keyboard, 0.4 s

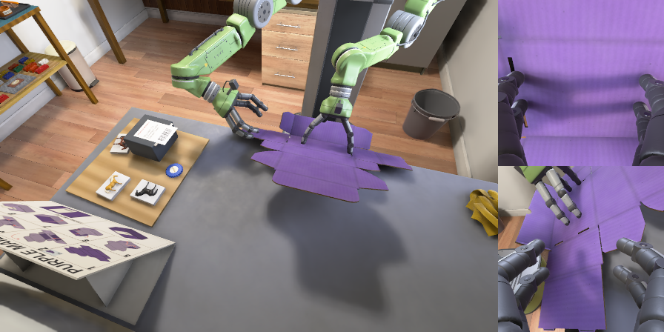R 1 561 585, 81 53 -24, -30 3 -95, 79, tips 19 -48 147, 18 48 146, -18 48 147, -18 -48 147. L 226 627 540, -18 82 -54, -95 0 31, 126, tips 19 73 146, 18 -72 147, -18 -74 146, -18 74 147. Base. Camera 645, -3 81 59, 100 4 0

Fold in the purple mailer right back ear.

R> d15 f30 s28 l3 x1 L> r1 k4 j1 x1 thumb -1 1 1 index 0 -1 0
